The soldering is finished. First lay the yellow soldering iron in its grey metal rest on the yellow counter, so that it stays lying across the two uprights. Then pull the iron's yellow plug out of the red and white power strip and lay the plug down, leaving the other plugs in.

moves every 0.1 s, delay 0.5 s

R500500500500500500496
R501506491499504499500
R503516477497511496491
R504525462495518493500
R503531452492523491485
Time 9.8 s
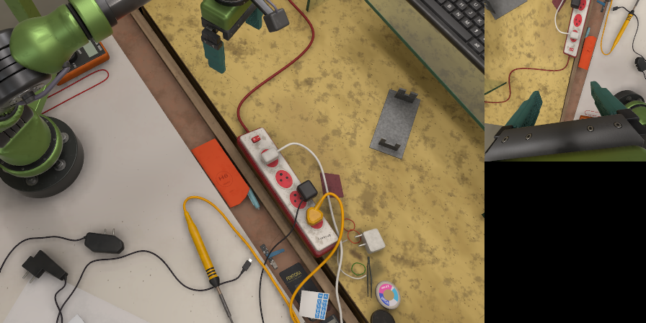C569 R497674369502600498442500418094e430627328

R500534445488524490500e479493493
R497534441485524490494e481493497
R493533439483522489500e484493503
R489533439480519490493e489494506
R486532440478516491500e496497505
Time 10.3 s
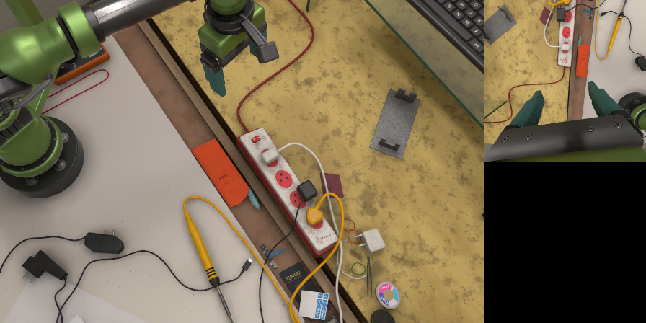C569 R498684354510599489424501435079e424624324

R484532441478512492492e503501501
R483533443478507493500e508504497
R482536447479502494493e513507492
R483538454483497495500e515510486
R485539463490493497495e513513481
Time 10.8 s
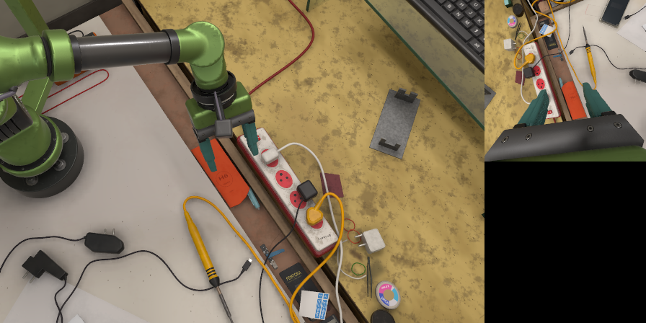C569 R494702321517586453406501467066e417621325

R489537474496492499500e511513480
R492532485499492500500e510513482
R496521493500494500500
R498510497500497500500
hold
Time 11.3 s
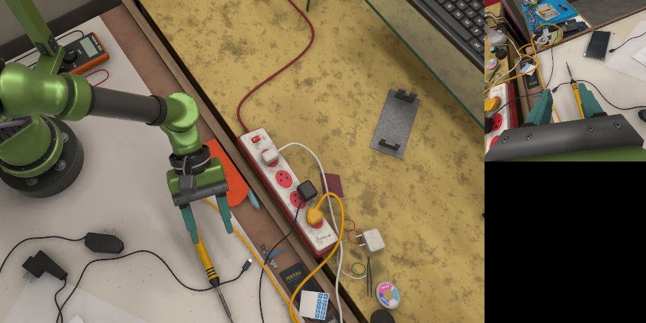C569 R485722295524565428405500468046e422626319

hold
R501500500
hold
hold
R500501500500499500497
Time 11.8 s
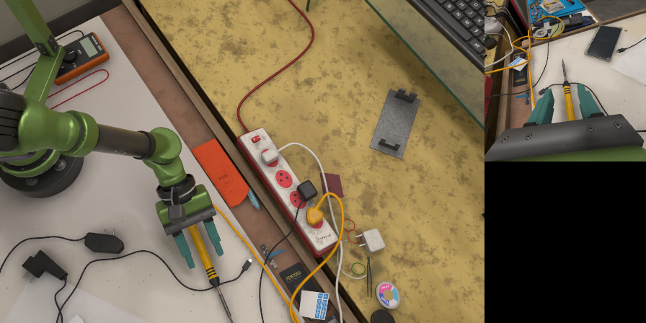C569 R482731291531564430408500460046e425630314

R501509499
R501517497
R501521496
R501521496500500500493
R501517497
R501512498
R501507499
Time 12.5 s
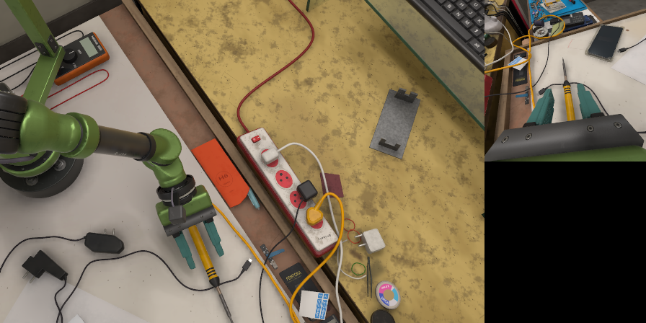C569 R483734290531565430409500459043e428632312

hold
hold
R500499500500500500464
hold
hold
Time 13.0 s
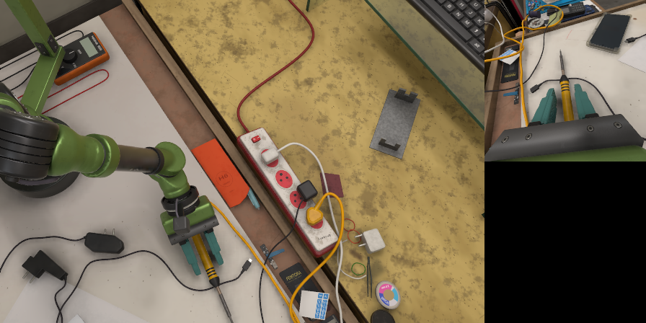C569 R483743289531564430409500459036e434638308

hold
hold
hold
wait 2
R500499500
R500490500e493494501
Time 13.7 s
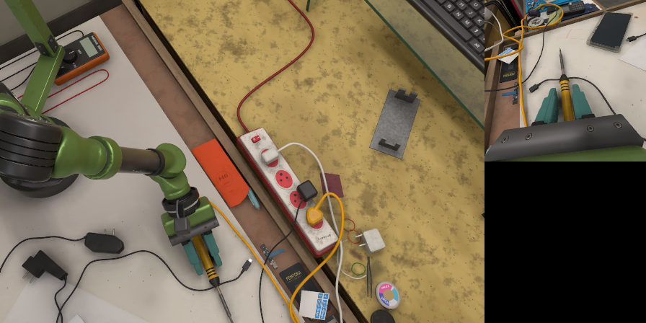C569 R483743289531564430409500459019e434638308

R500480500e485487505
R500474500
R500474500
R500484500
hold
R500500500
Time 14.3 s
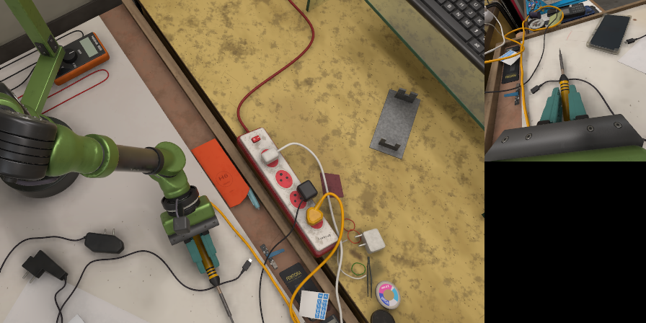C569 R483739289531564430409500459018e430635309

hold
hold
R503483495497499498500
R507466490494497497500
R510452486492495496500
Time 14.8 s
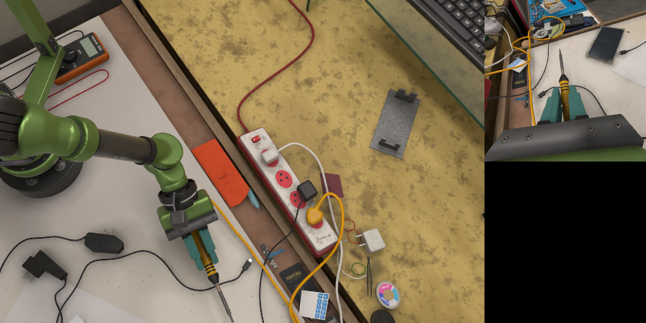C569 R483732289531564430409500459018e425630313

R513445485490493496500e470479525
R516440486489491497500e470481527
R520438487488488498500
R524438490487485500500
R528440494487482502500
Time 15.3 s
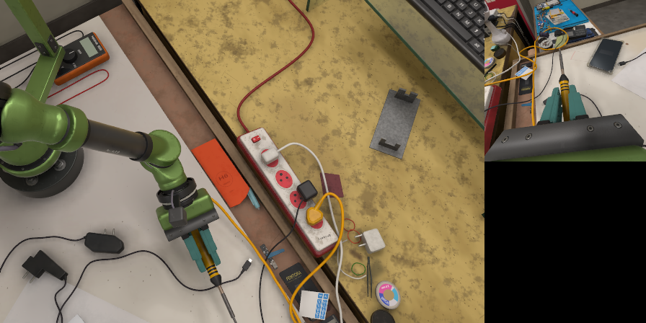C569 R486720285536558427410500455018e419624319

R534443499486479505500
R538446504485476507500
R541453508485473508500
R542460512485472508500
R543470514486471508500
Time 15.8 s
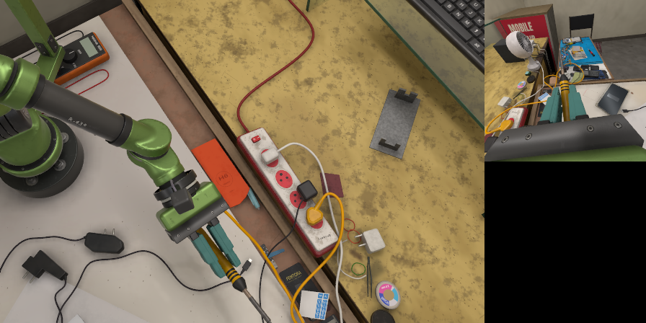C569 R497687279555541428424489436018e405617334

R542479516487472509500
R533488513490478507500
R524494511493484504500e515503498
R519496508494488504500e516503503
R518496509494488503500e515503503
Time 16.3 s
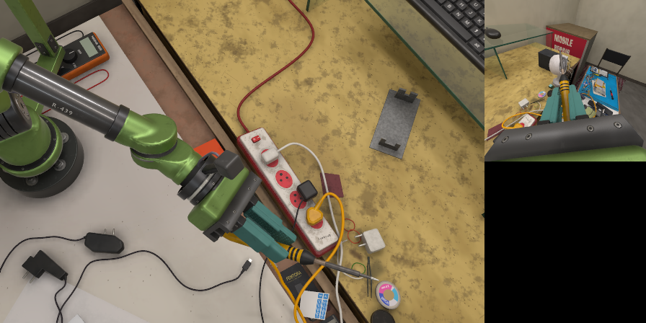C569 R519664283580535451466460415018e404616335

R520498509494487504500
R529501514490481505500
R539505519486475505500
R545510522483473503500
R548515524481474500500
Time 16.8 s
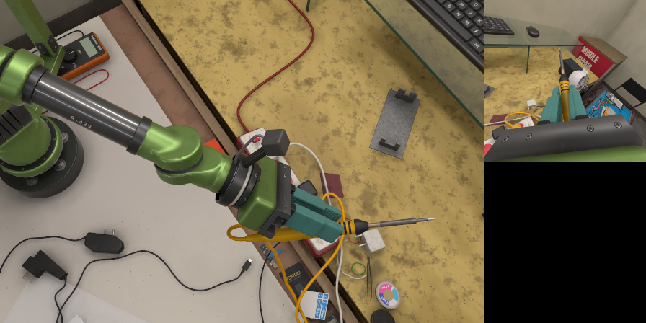C569 R533660289589537473497445416018e412618333

R550522527481475497500
R548529528481476495500
R542536531481477494500
R536541533483478493500
R531545534486479493500
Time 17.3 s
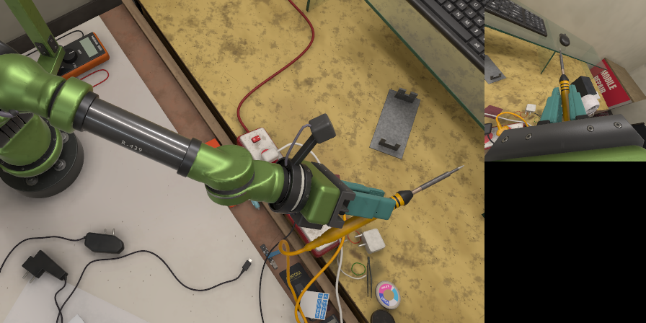C569 R553664299591541501533427441018e428627323

R526548534489481493500
R523549536492485494500
R521548538496489496500e526546502
R520546541502492499500
R517543542507495502500
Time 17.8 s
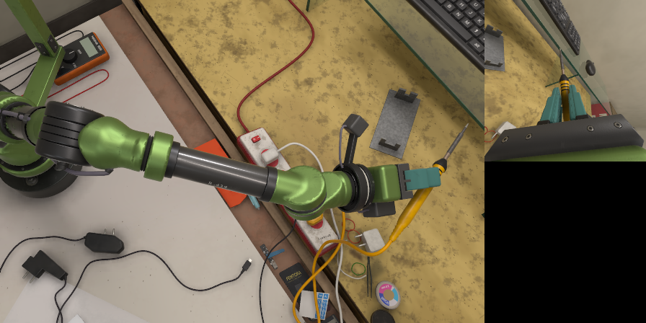C569 R575684315589536527542410484018e449649314

R509538548512498509500
R500531551516500516500
R492521547516501520500
R487513539514501521500
R488506529511501518500
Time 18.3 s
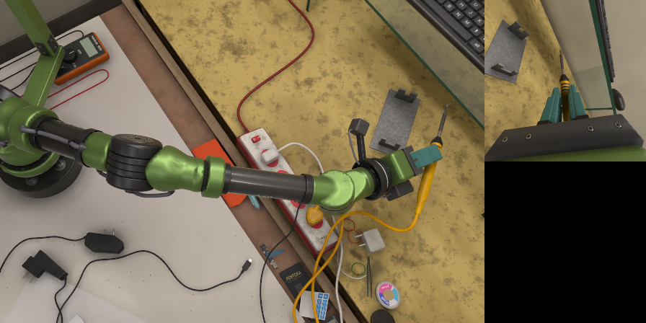C569 R586709337583534544539408495018e463673317

R491504521507502513500
R495502511504502507500
R498501504502501503500
hold
hold
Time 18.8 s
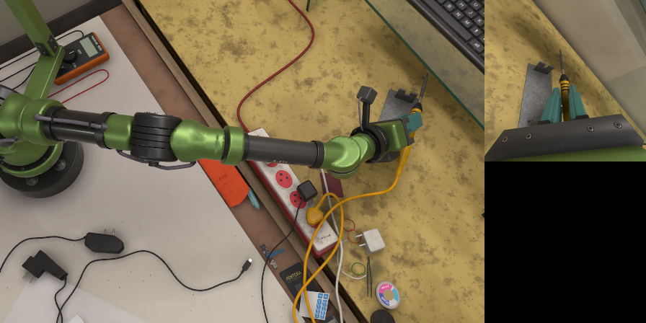C569 R583720359570547554566430474018e467674329

R500500500
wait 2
R500501500
R498507502
R497513504
R498514503
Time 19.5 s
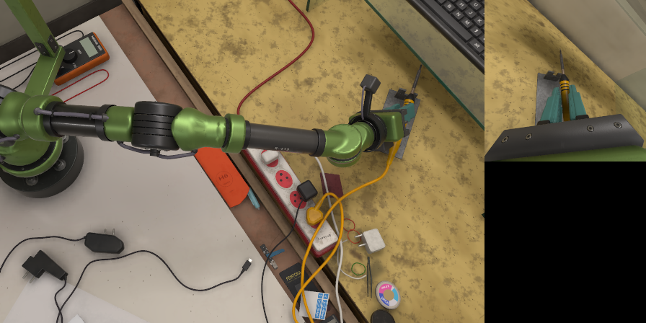C569 R581720362568549554571436470018e467672331

R499513501
R500512500
R500510500
R500505500
hold
hold
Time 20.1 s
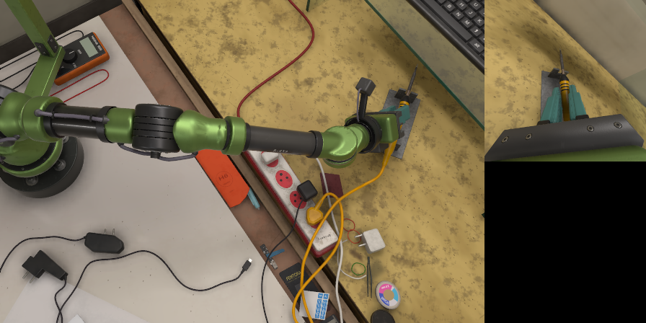C569 R580726363568549554571436470018e467674330

R501501500501500500512
R501500500
hold
hold
hold
R500499500500500500500
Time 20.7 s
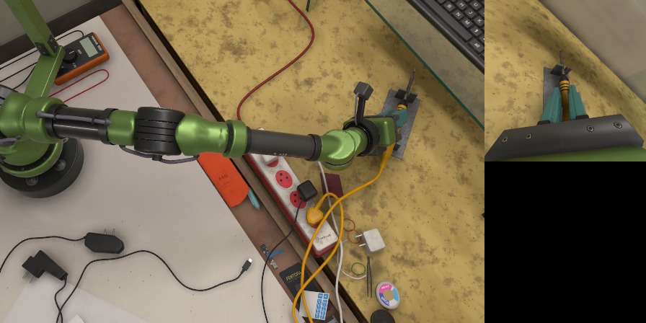C569 R580728363568549554570435470018e467676330

hold
hold
hold
R492491498
R483482495501501501504
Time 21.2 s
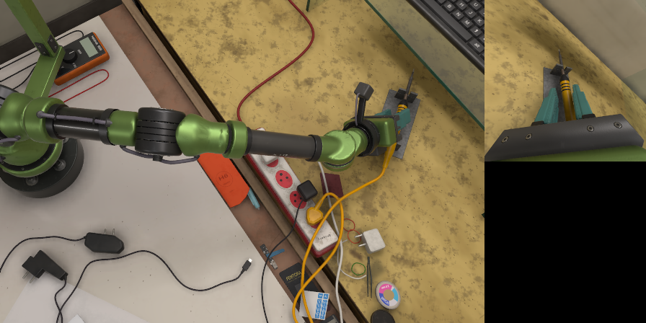C569 R580728363568549554571436470030e468676330

R475476488502504505500
R469477483504506509500
R463477473506509512500
R458478464508511513500
R456481456509512511500
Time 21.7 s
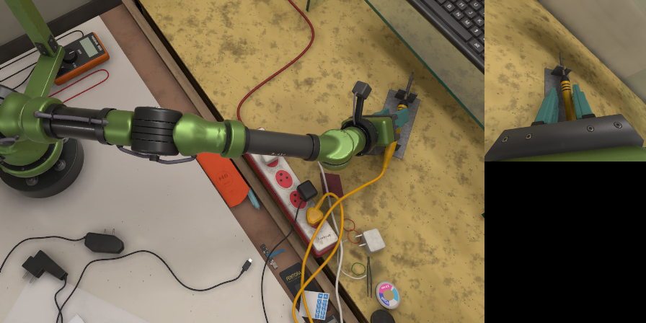C569 R577725362568549554571436469030e465669328

R457484452509512510500
R458487449510511509500
R460490447511511509500e467481480
R461495446511512508500
R463501447512512508500
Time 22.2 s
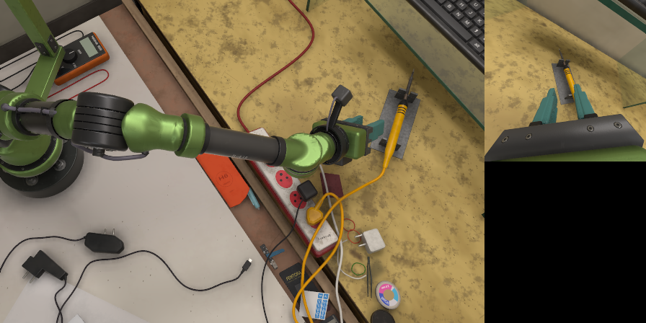C569 R557713347567556549574455450034e449645320

R468509451513513508500
R474516458513513509500
R484521473511512508500
R493521486509510506500
R497515494505506504500
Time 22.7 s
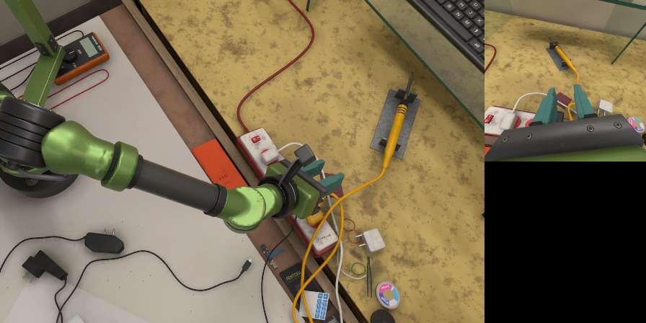C569 R535709319569557545566478428034e432635310

R499506497
R500502499
R500500500500500500500
R500500500
hold
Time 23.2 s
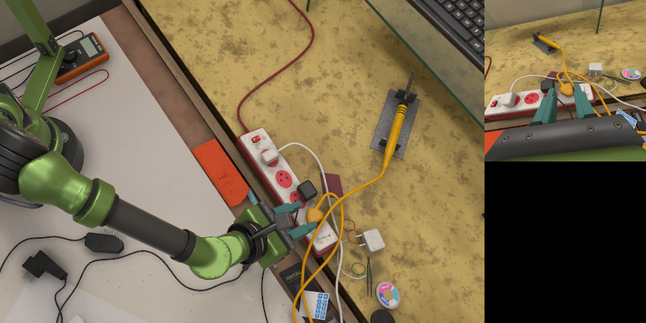C569 R527718306570557542552499414034e429638304

hold
R505506504503500502500
R510511507505500503500
R511512508
R509509507
R508508506499500499500
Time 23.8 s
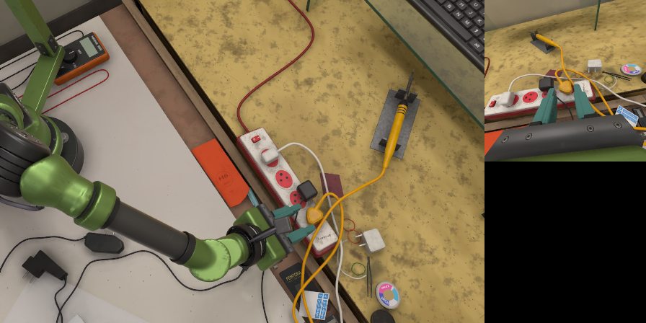C569 R527718306570557542551500414034e429638304

R507507505498500499500
R507506506497500498500
R507506506497500498466
R505506505
R503506503
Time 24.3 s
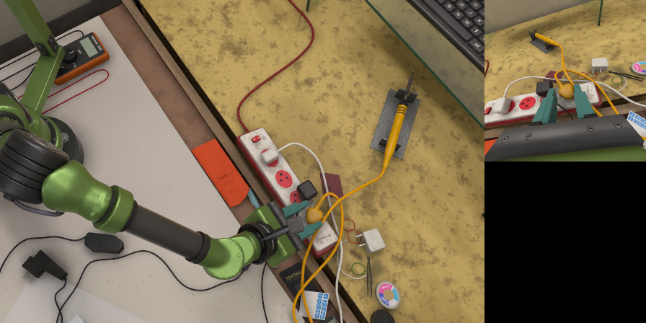C569 R532724309569557544551504414034e434643303

hold
hold
hold
hold
hold
